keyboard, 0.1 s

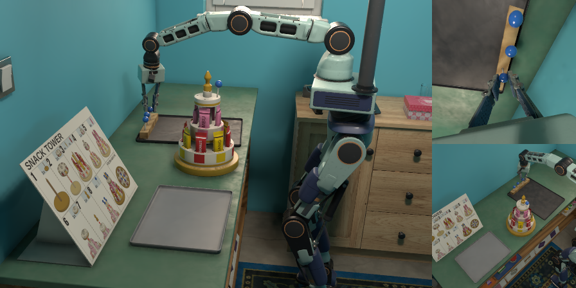R -257 673 1989, -7 99 15, -92 -1 -39, 23. Base. Camera 1518, 1 39 92, 100 -2 0

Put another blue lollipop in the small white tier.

> r15 s1 x4
